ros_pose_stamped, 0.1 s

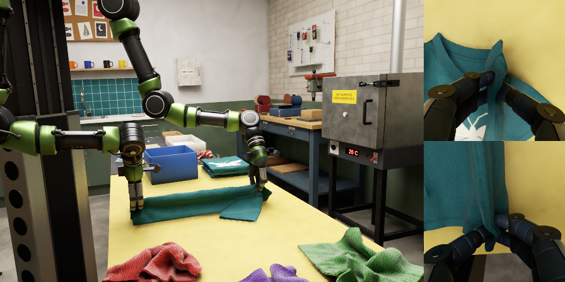R 232 22 865, -1 2 -100, 63 -78 -2, 0, tips 0 -8 144, 12 5 146, -12 6 146. L 563 291 865, -1 2 -100, 63 -78 -2, 0, tips 0 7 144, 12 -6 147, -12 -7 146. Base. Camera 829 -771 1227, -38 91 -17, 93 38 -4
right_pose: {position: {x: 0.2321, y: 0.0224, z: 0.8647}, orientation: {x: -0.942, y: -0.335, z: 0.001, w: 0.011}}
right_gripper: {position: 0.0000}
right_thumb: {thumb_x: 0.0000, thumb_y: -0.0076, thumb_z: 0.1444}
right_index: {index_x: 0.0115, index_y: 0.0053, index_z: 0.1457}
right_middle: {middle_x: -0.0115, middle_y: 0.0061, middle_z: 0.1461}
left_pose: {position: {x: 0.5629, y: 0.2910, z: 0.8645}, orientation: {x: -0.942, y: -0.335, z: 0.001, w: 0.011}}
left_gripper: {position: 0.0000}
left_thumb: {thumb_x: 0.0000, thumb_y: 0.0068, thumb_z: 0.1445}
left_index: {index_x: 0.0115, index_y: -0.0064, index_z: 0.1466}
left_middle: {middle_x: -0.0115, middle_y: -0.0071, middle_z: 0.1459}
base: {forward: 0.0000, left: 0.0000, turn_left: 0.000}

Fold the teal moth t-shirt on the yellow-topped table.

right_pose: {position: {x: 0.2195, y: 0.0369, z: 0.8836}, orientation: {x: -0.944, y: -0.330, z: 0.008, w: 0.022}}
right_thumb: {thumb_x: 0.0000, thumb_y: 0.0164, thumb_z: 0.1304}
right_index: {index_x: 0.0115, index_y: -0.0138, index_z: 0.1359}
right_middle: {middle_x: -0.0115, middle_y: -0.0133, middle_z: 0.1358}
left_pose: {position: {x: 0.5509, y: 0.3055, z: 0.8836}, orientation: {x: -0.943, y: -0.331, z: 0.008, w: 0.022}}
left_gripper: {position: 0.0004}
left_thumb: {thumb_x: 0.0000, thumb_y: -0.0173, thumb_z: 0.1297}
left_index: {index_x: 0.0115, index_y: 0.0144, index_z: 0.1359}
left_middle: {middle_x: -0.0115, middle_y: 0.0121, middle_z: 0.1358}
base: {forward: 0.0001, left: 0.0000, turn_left: 0.000}
